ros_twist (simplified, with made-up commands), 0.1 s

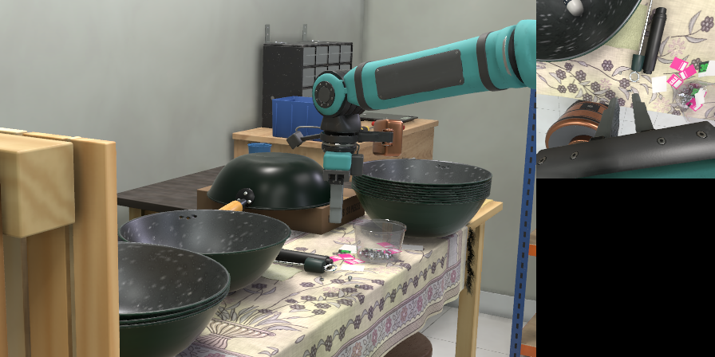R 707 357 126, 1 1 -100, 93 -37 0, 21. Camera -719 845 492, 95 -24 -20, -24 -97 2

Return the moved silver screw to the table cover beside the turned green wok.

twist: {linear: {x: -0.008, y: -0.033, z: -0.214}, angular: {x: 0.00, y: -0.01, z: -0.04}}
gripper: {position: 0.021}
